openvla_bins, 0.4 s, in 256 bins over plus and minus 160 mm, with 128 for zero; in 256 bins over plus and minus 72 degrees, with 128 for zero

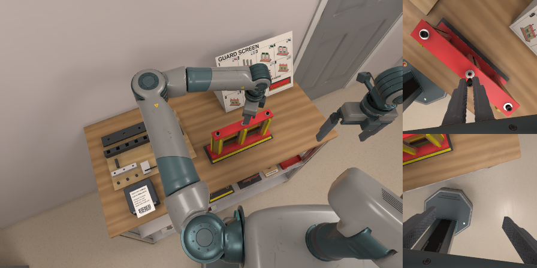R 455 9 778, 3 47 88, 100 0 -3, 128. L 188 -60 985, 3 46 89, 27 -86 44, 12. Base. Camera 1084, -3 -46 -89

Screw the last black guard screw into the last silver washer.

128 128 128 128 128 128 255 124 128 130 128 125 122 0 128 128 128
